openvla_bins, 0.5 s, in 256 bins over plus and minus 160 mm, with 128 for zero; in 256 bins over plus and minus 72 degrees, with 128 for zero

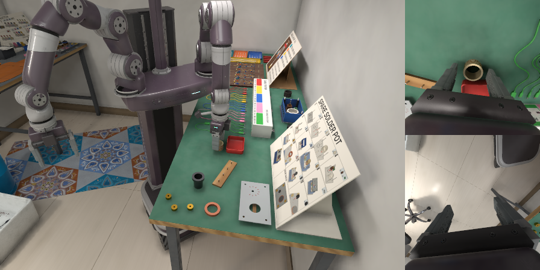R -480 73 826, 0 81 59, 87 -29 40, 94. L 68 31 1066, 0 81 59, 34 -55 76, 67. Base. Camera 1482, 0 -81 -58

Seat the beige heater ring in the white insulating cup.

128 128 128 128 128 128 255 128 129 129 128 128 128 174 128 128 128
